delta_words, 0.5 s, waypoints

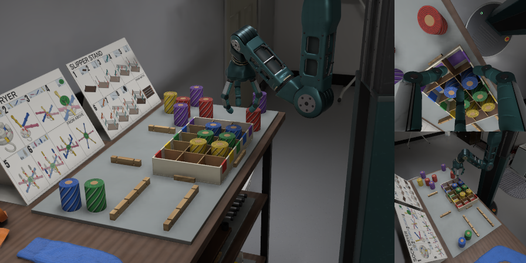R 122 589 1605, 0 100 -1, 8 0 -100, 59, tips 0 -38 152, 33 19 152, -32 19 153. Base. Camera 729, -1 39 92, 100 2 0

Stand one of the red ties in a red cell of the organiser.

R right 54 down 24 away 114 tipaway 0 open 1t500500500i499500500m499500500 B500500500
